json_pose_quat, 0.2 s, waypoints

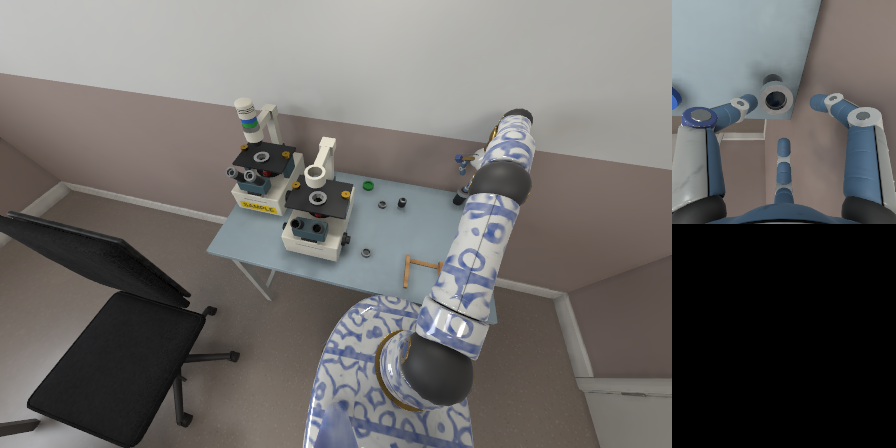R 695 -215 122, 16 -5 -99, 90 -40 16, 68, tips 0 -42 147, 36 21 146, -36 21 146. Base. Camera 11 164 717, 55 11 -83, 19 -98 0
{"arm": {"position": [0.695, -0.215, 0.122], "rotation": [0.063, 0.835, 0.544, 0.054], "gripper": 0.068, "thumb": [0.000, -0.042, 0.147], "index": [0.036, 0.021, 0.146], "middle": [-0.036, 0.021, 0.146]}, "base": [0.000, 0.000, 0.000]}

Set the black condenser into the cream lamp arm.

{"arm": {"position": [0.696, -0.217, 0.115], "rotation": [0.067, 0.833, 0.546, 0.057], "index": [0.036, 0.021, 0.147], "middle": [-0.037, 0.021, 0.147]}, "base": [0.000, -0.001, 0.000]}
